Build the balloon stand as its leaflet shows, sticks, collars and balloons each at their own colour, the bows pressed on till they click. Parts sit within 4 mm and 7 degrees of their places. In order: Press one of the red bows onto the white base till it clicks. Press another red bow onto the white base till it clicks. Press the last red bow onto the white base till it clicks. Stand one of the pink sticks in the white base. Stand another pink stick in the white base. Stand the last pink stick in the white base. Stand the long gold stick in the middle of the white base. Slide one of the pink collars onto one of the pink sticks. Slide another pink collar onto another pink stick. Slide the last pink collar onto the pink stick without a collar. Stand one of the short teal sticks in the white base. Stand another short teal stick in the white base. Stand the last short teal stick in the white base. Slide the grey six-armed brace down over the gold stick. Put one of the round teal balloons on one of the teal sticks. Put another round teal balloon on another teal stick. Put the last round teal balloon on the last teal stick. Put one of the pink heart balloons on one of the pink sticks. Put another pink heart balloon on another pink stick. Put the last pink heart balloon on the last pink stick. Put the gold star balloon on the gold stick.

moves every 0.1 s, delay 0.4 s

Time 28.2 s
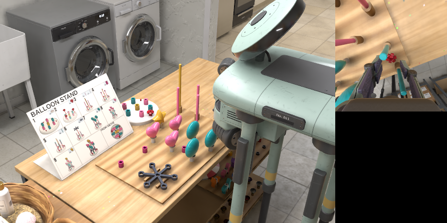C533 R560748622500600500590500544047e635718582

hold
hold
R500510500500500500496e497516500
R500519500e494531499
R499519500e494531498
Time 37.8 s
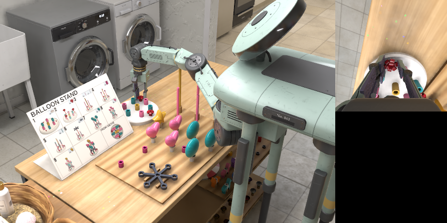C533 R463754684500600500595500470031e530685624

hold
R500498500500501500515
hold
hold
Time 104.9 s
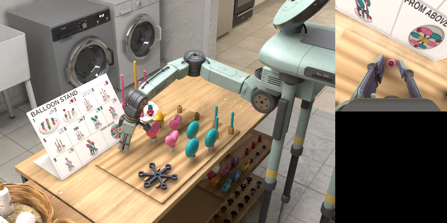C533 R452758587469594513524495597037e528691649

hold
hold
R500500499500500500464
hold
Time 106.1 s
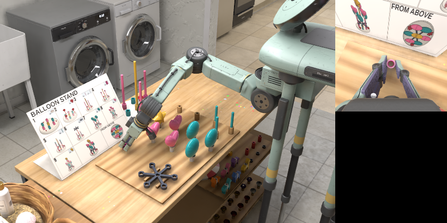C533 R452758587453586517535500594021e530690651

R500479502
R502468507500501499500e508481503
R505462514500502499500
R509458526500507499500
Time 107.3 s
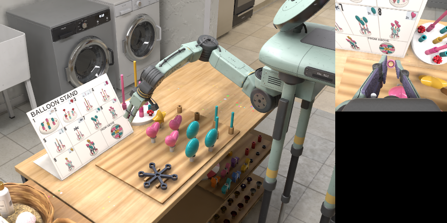C533 R459728609460588526556501583020e544678662

R485465551502519501500e498486491
R479466548503518501500e491487485
R476469545503517502500e486490482
R475475543503514502500e484494481
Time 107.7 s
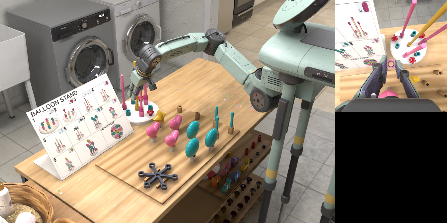C533 R460714630470589535576500565020e549671664

R476483540503510502500e484498483
R480498532502506501500e488504490
R485512523
R492520512501500501500
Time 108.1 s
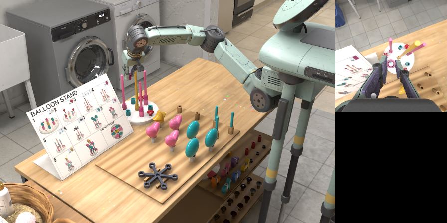C533 R452700650479588543590500544020e545667657

R497519504
R499512500
hold
R500501500
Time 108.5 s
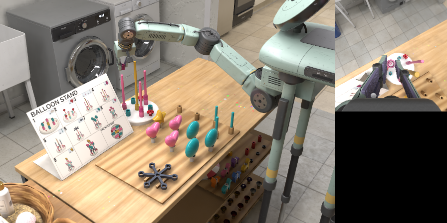C533 R444701662482587546593499537020e541670655

hold
R500500500
R499503501
R499507501
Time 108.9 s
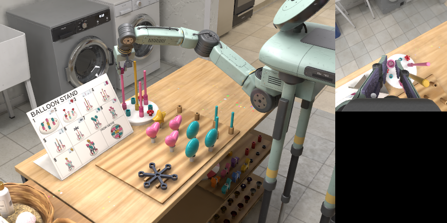C533 R444705662481587546593500538020e541672656

R499510501
R499512501
R500519500
R500528500e503509507
R500539500e503514509
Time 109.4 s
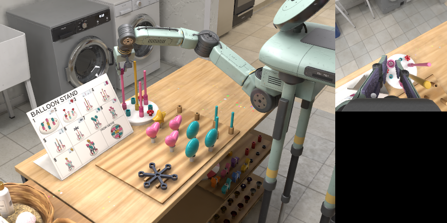C533 R444707663481587546593500538020e541673657

R500546501e501519510
R500550500e500523510
R500549500e501522509
R501543500e500519507
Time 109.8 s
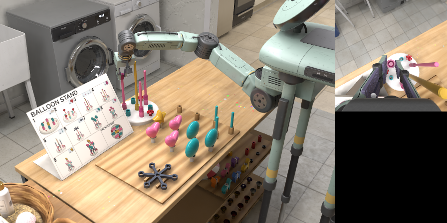C533 R444716663481586547593500538020e541677659

R501536500e499517505
R500528499e499513503
R500519499
R500511500
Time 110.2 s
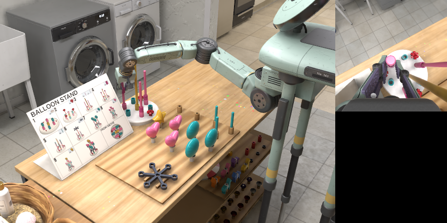C533 R444736663481587546593500538020e541686663

R500506500
R500502500
hold
hold
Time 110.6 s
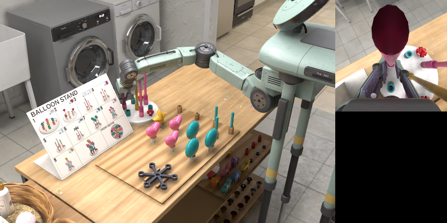C533 R444747663481587546593500538020e541690664

hold
hold
hold
R500501499500500500513
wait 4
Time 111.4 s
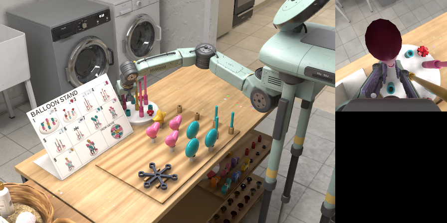C533 R444748663481587546593500538020e541691664

hold
R502498495
R506494485
R508484480
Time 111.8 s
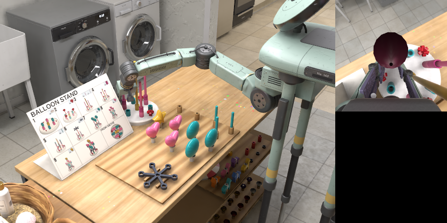C533 R444748663481587546593500538033e541691664

R507469483e502481496
R505454489e502475494
R502443495e501473491
R500436499e501471489
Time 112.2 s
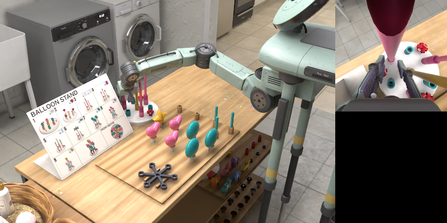C533 R446745658481587546593500538033e541689664

R500433500e501470486
R510444490499497498500e505473491
R526462473498490494500e513479500
R535482464498483491500e517487508
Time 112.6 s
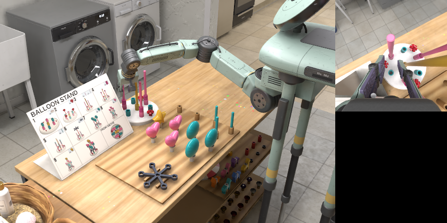C533 R447723655481587546593500538033e542678660

R535494466497478489500e516494510
R530500470496476488500e513499510
R529502471495474488500e510503510
R528502470494473488500e509505510
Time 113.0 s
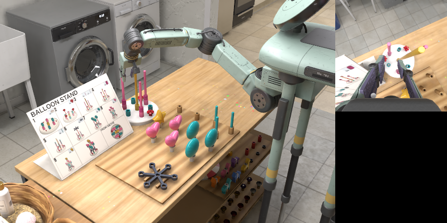C533 R456706646481589542587495550033e547669660

R528503471494473489500e509506510
R529503473494473491500
R531504474494472492500
R532503477494473493500
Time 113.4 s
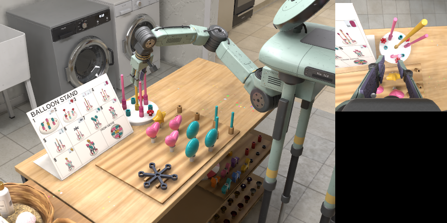C533 R468705633482594530562487578033e552669664

R534503479494472493500
R536503481494471494500e514514515
R536503485494472496500e522505515
R539503488494472497500e527504516
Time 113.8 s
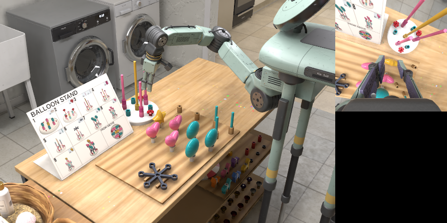C533 R480706623484597516526489596033e556673669

R539502492494472497500e527510517
R539503496493471498500e531511517
R539502499493472499500e534512517
R539502503493472500500e537513516
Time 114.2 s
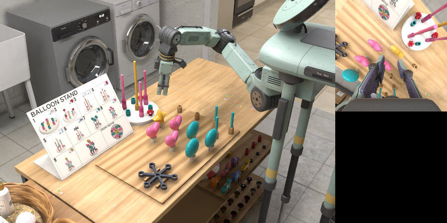C533 R495707616486599503486495599033e564676675

R540502505493471502500e539518516
R539502508492472503500e542519514
R539502510492472503500e538527513
R538502512492472504500e538531511
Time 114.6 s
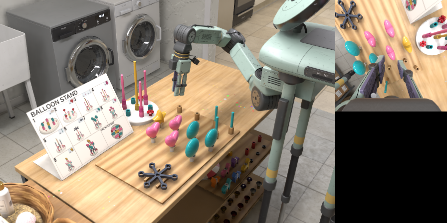C533 R512707616488599488448504585033e578681682

R537503513493472505500e538532509
R538505514493473506500e542529505
R542507514492473507500e548529501
R543512514493477507500e555528497
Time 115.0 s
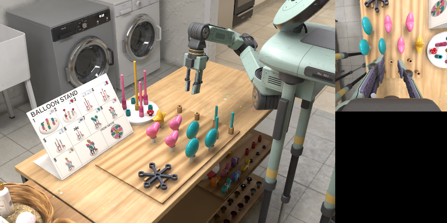C533 R527708620490596474418507557033e594691688

R543520515495483505500e560525492
R534528512497490503500
R519534507e533524490
R507534503e523515492
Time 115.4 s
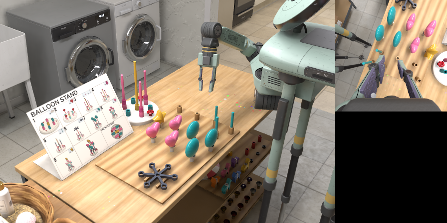C533 R544711626493592461403502523033e614703689

R502528501e519501493
R501518500e513496495
R500508500
hold
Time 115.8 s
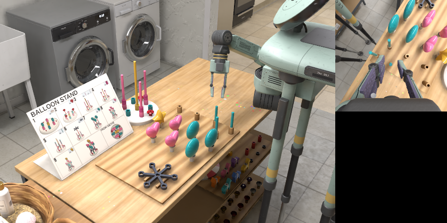C533 R553723629494590458401500515033e630713685

hold
hold
R500515500500499500495
R499530501
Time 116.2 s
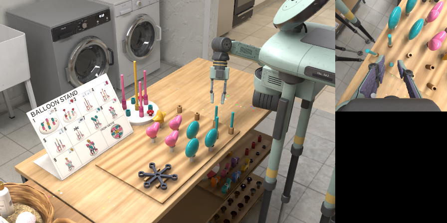C533 R554728629494591458401500515033e633713683

R499534500e506522495
R500528500
R501522500
R500516500
R500509500
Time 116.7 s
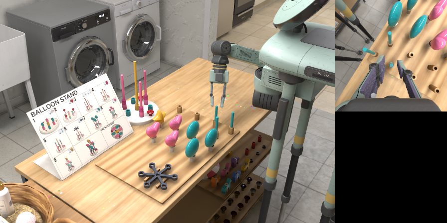C533 R553736629494590458401500514028e634720682

R500503500
hold
hold
R500500500500500500472
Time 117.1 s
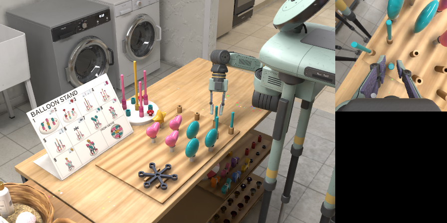C533 R553745629494590458401500514028e636725681

hold
hold
hold
hold
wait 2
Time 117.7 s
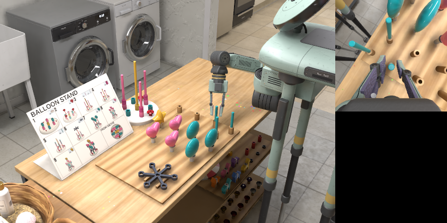C533 R554745629494591458401500514028e636725681

hold
hold
hold
hold
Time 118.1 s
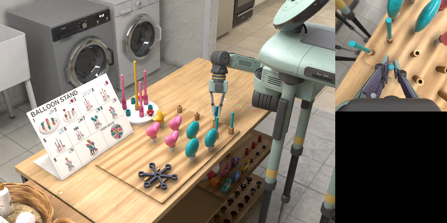C533 R554745629494591458401500514011e636725681

hold
R500494500
R500484500
R499472501e493478506
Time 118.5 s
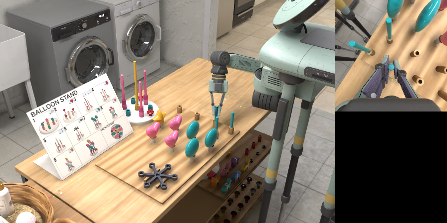C533 R554745629494591458401500514011e636725681

R497463502e491472508
R488462509500501500500e484471509
R473466521500503500500e475472510
R460478530500505499500e469479511
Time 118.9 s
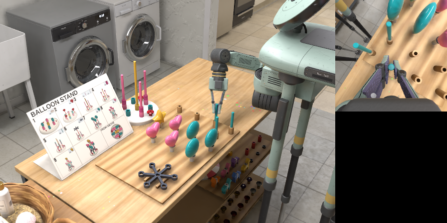C533 R553739629494591458401500514011e635720682

R452488536501508500500e468484510
R450496538501510500500e470489508
R448499540501512501500
R449502539502512501500e470489504
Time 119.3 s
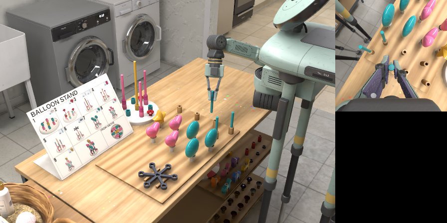C533 R544725637493591458402501517011e626709686

R448503539502512501500e468489503
R449503539501512501500e467490502
R448502540501512501500e466491501
R450503539501512501500e465494500
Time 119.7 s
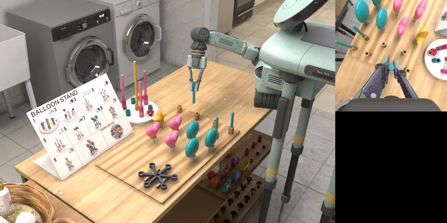C533 R523724652488591460405501532011e612704689

R449503539501512501500e462494498
R449503538500511501500e460494496
R449504537500511501500e458494493
R447503536501510501500e454492489
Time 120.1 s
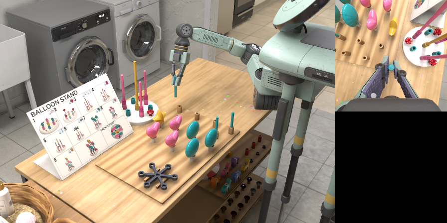C533 R502724668481591463411501546011e597701689

R445503532501507501500e447491484
R447503519501504501500
R452507501
R460511486
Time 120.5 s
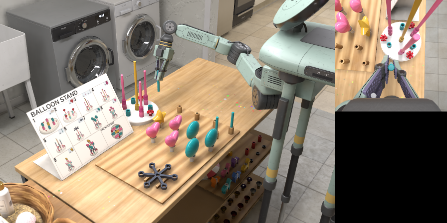C533 R481725683476591465419501559011e579698686

R470512478
R479512477
R485509481e493501496
R490506487e495500497
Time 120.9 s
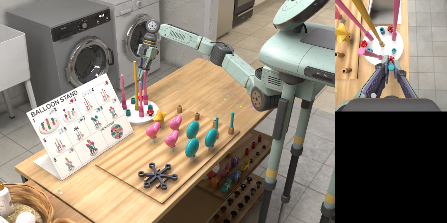C533 R461727685475590466421501561011e559696678

R495502495
hold
hold
hold
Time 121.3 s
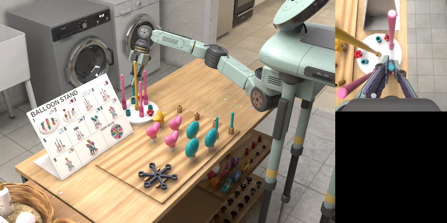C533 R454731677474591467421500561011e555697676

R501503501
R501507502
R500510502
R500512501
R500514500
